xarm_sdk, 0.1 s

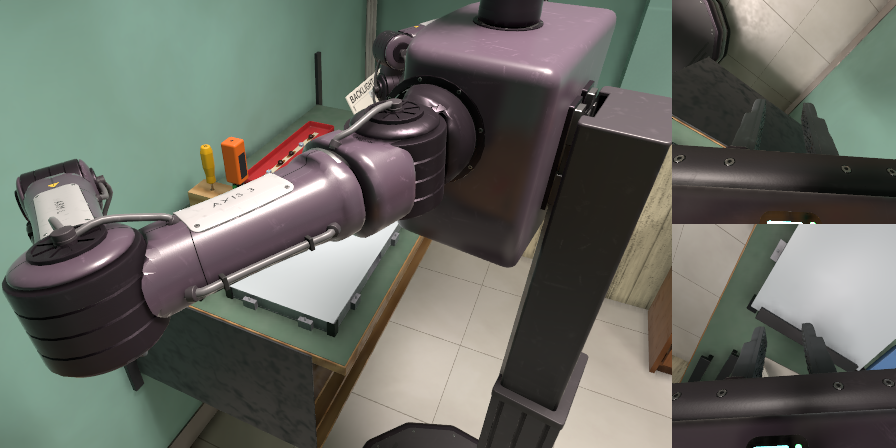R 352 -278 158, 0 0 -100, 67 74 0, 35. L 420 401 153, -1 0 -100, 72 69 0, 35. Base. Camera -133 623 755, 47 -66 -59, -82 -57 -1
right.set_servo_cartesian([352.1, -278.1, 157.8, -179.9, -0.1, 137.5])
right.set_gripper_position(269)
left.set_servo_cartesian([420.2, 401.1, 152.6, -179.8, -0.2, 133.8])
left.set_gripper_position(274)
base.move(0.0, 0.0, 0.0)

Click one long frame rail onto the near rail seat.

right.set_servo_cartesian([352.8, -287.6, 157.3, -179.9, -0.1, 136.5])
left.set_servo_cartesian([420.1, 400.9, 152.8, -179.8, -0.3, 133.8])
base.move(0.2, 0.0, 0.0)
